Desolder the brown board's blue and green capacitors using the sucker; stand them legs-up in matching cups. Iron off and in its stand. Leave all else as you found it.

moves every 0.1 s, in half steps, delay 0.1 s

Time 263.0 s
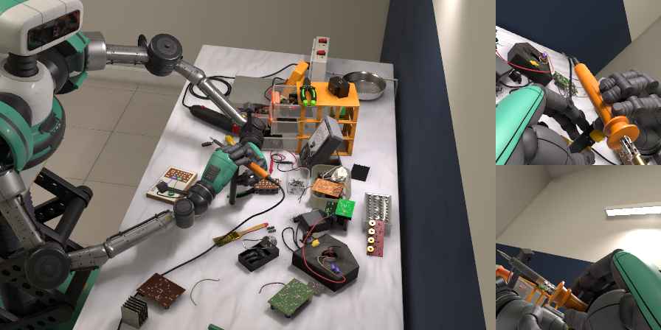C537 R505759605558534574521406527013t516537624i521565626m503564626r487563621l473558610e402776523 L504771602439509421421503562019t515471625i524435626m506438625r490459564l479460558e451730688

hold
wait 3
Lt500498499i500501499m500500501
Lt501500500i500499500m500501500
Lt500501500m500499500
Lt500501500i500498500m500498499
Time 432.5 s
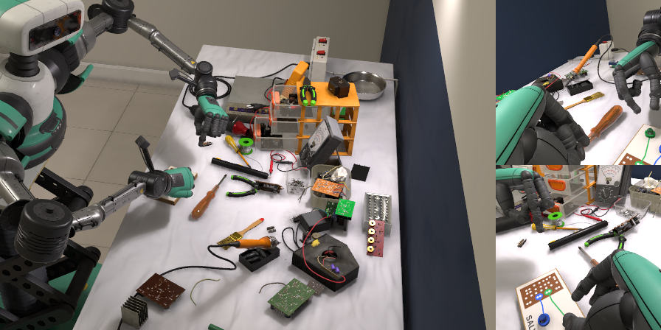C537 R463779606474572565593500537007t515531624i516563626m507544574r490540566l479539559e414722493 L480771639481578441446542573000t521455580i517452624m506457574r490460566l478462560e412717728

hold
hold
L531502494502488490500
L561506488502478481500
L574508484502472477500
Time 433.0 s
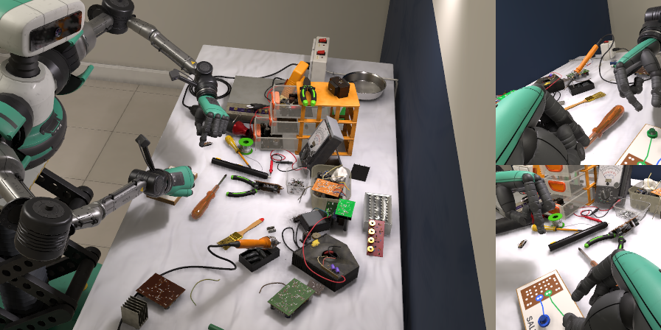C537 R463778606474572565593501537007t515531624i516563626m507544574r490540566l479539559e414721493 L484771639487579441444544570000t521455580i517452624m506457574r490460566l478462560e413717727

L574508484503472474500
L574506484502470472500
L576506483502470472500
L578510482502470472500
L579514480503472474500
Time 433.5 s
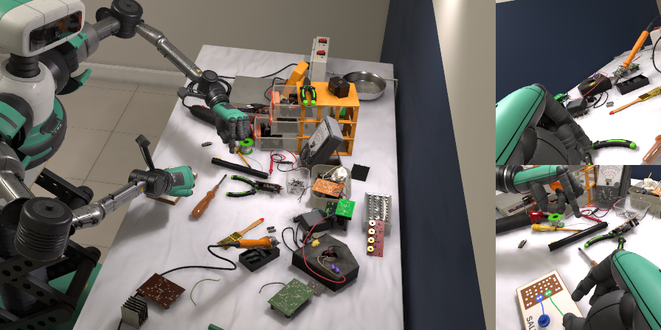C537 R463778606473572565593501537007t515531624i516563626m507544574r490540566l479539559e414721493 L505773634520580444439555557000t521455580i517452624m506457574r490460566l478462560e421722723

L574526478502474477500
L570534475501476479500
L558544479501480484500
L543548484501484488500
L526540490501490493500
